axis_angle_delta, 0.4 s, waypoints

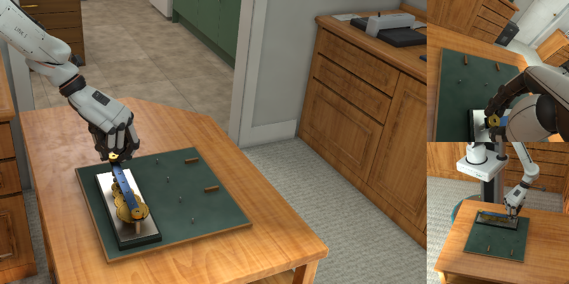R 384 513 105, 0 -1 -100, 96 -27 1, 15, tips 14 48 177, 40 78 178, 16 89 178, -14 59 88, -30 58 80. Base. Camera 506 -515 792, 11 84 -53, 99 -9 7

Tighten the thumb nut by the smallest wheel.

position: 0.0 0.0 0.0; gripper: 0.2; thumb: 1.0 0.8 -0.3; index: -0.6 0.2 -0.2; middle: -0.7 -0.8 -0.2; ring: 0.0 0.0 -0.1; little: 0.0 0.0 0.0
base: 0.0 0.0 0.0
